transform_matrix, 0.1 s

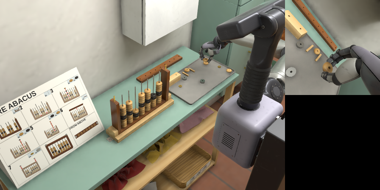R 499 -422 112, 1 0 -100, 100 0 1, 22, tips 13 22 104, 20 56 105, 6 57 105, -8 35 50. Base. Camera -266 753 1086, 54 -52 -66, -69 -72 0
matrix: -0.001 1.000 0.005 0.499 1.000 0.001 -0.003 -0.422 -0.003 0.005 -1.000 0.112; gripper: 0.022; thumb: 0.013 0.022 0.104; index: 0.020 0.056 0.105; middle: 0.006 0.057 0.105; ring: -0.008 0.035 0.050
base: 0.000 0.000 0.000

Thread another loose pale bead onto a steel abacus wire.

matrix: -0.002 1.000 0.003 0.500 1.000 0.002 0.000 -0.369 0.000 0.003 -1.000 0.148; gripper: 0.007; thumb: 0.013 0.027 0.103; index: 0.020 0.054 0.105; middle: 0.006 0.055 0.104
